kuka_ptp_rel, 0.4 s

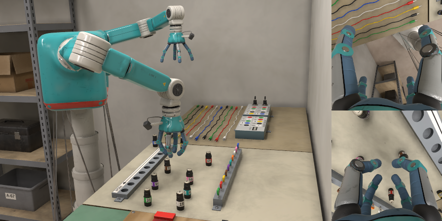R joints 39 93 -63 114 85 -63 -33, 336 -473 90, -1 0 -100, 41 91 -1, 30, tips 0 -22 123, 22 0 123, 0 22 123, -22 0 123. L joints 94 41 -64 90 -80 101 -19, 459 108 342, 0 0 -100, 0 -100 0, 126, tips 0 73 123, 73 0 123, 0 -73 123, -73 0 123. Torso joints 516. Base. Camera 185 -1582 498, 12 97 -23, 99 -13 -5

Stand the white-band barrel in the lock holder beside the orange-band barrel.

R: PTP_REL {A1 -5.94, A2 4.69, A3 0.12, A4 -19.08, A5 14.03, A6 5.20, A7 -7.26}
R: GRIP(31.0)
